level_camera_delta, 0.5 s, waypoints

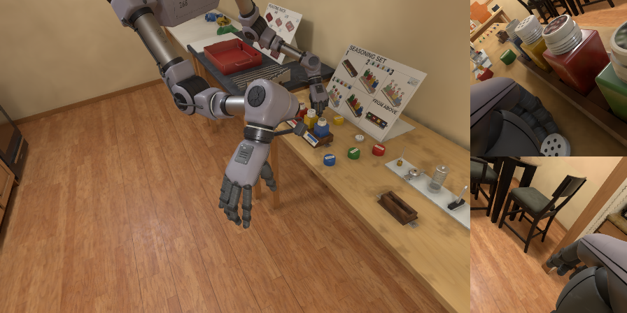R -11 485 408, 8 99 -11, -63 -3 -78, 96, tips 15 -12 123, 26 105 124, 5 106 125, -16 106 122, -40 102 103. L 294 794 1207, 1 100 0, -13 0 99, 31, tips 15 -21 124, 22 -68 126, 5 -68 126, -11 -40 66, -27 -38 59. Base. Camera 809, -8 64 76, 99 13 0

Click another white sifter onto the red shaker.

R500500500 L500500501501500499481t503465488i499518494m500516493r500500496l500500497 B500500500
